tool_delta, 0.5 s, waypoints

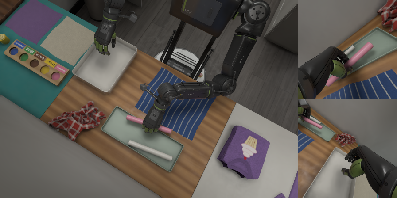R -160 820 491, 0 100 -7, -51 -6 -86, 30, tips 15 24 125, 21 69 125, 4 70 125, -12 70 122, -28 72 109. L 23 944 157, -5 100 -8, 49 10 87, 18, tips 18 -32 123, 19 -66 125, 4 -64 125, -13 -61 122, -28 -63 110. Base. Camera 1820, 3 96 29, 100 -3 0

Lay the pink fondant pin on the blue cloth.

R501500500500500500499t500500500i500500500m500500500r500501500l500500500 L455631490494500509485t498467485i501523491m501511496r501505498l500500500 B500500500
